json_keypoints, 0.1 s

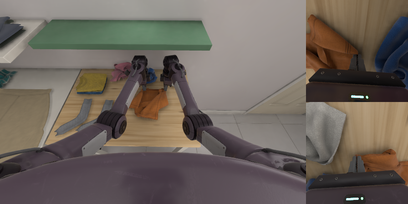R 609 -86 32, -8 5 -100, -100 2 8, 3. L 612 58 30, -7 -5 -100, 100 -3 -7, 2. Base. Head 0 58. Camera 126 0 640, 52 0 -85, 0 -100 0
{"right": {"points": [618.4, -92.1, 151.4, 620.4, -86.3, 31.0, 597.7, -85.8, 32.8]}, "left": {"points": [620.8, 63.6, 149.6, 623.0, 57.4, 29.2, 600.7, 58.0, 30.9]}, "base": [0.0, 0.0, 0.000], "head": [-0.001, 1.013]}

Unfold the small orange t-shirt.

{"right": {"points": [624.4, -92.1, 148.0, 622.9, -86.2, 27.8, 603.0, -85.8, 29.7]}, "left": {"points": [628.2, 63.2, 146.0, 626.2, 57.0, 25.8, 605.7, 57.6, 27.8]}, "base": [-0.1, 0.0, 0.000]}
